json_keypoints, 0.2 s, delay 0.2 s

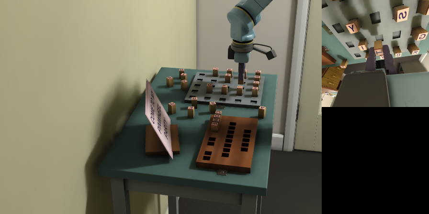R 535 -109 883, 0 0 -100, 0 -100 0, 16. Camera 405 1307 1516, 24 -85 -47, -97 -25 -4
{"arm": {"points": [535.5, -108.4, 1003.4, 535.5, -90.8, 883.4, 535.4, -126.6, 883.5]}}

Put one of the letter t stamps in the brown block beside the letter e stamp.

{"arm": {"points": [543.2, -57.4, 1021.5, 546.2, -44.8, 901.5, 540.7, -70.5, 901.5]}}
